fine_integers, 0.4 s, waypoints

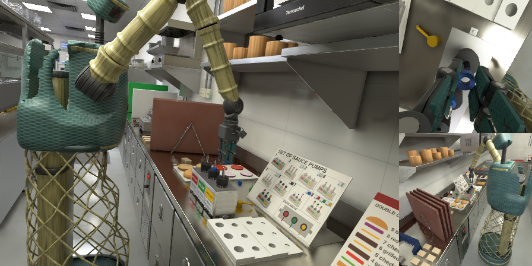R 632 -378 237, -1 0 -100, -98 -22 1, 21. Base. Camera 242 -1396 544, 24 95 -19, 97 -23 11
63235,-37845,23712,24533,-19580,-136,2134,0,0,0

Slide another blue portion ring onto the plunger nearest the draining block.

63263,-37873,22813,24546,-19708,-143,1192,18,0,5
